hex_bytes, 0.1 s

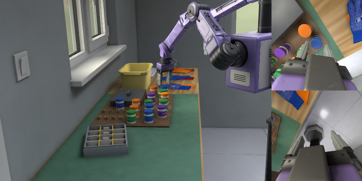R 449 363 2032, 0 100 0, 83 0 56, 94. L 142 509 1919, -9 99 13, 84 0 55, 54. Base. Camera 604, -1 28 96, 100 5 0

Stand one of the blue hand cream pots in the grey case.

8008008008008008000007F97FE8448008008006D7800800800
